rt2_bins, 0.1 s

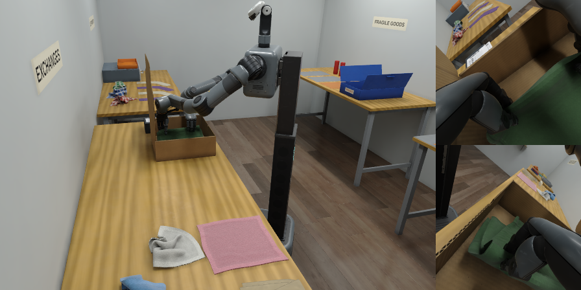R 470 -17 82, 0 0 -100, -48 88 0, 2, tips 14 32 123, 24 49 124, 6 52 126, -13 49 122. L 619 71 79, -11 15 -98, -54 82 18, 4, tips 17 -31 124, 24 -51 125, 6 -50 126, -13 -49 122. Base. Camera -214 1835 860, 25 -88 -41, -96 -27 1

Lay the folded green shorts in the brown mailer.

0 130 124 125 128 128 128 255 128 128 128 128 128 128 128 128 128 128 128 128 131 124 125 129 128 129 255 128 128 128 128 128 128 128 128 128 128 128 128 128 128 128
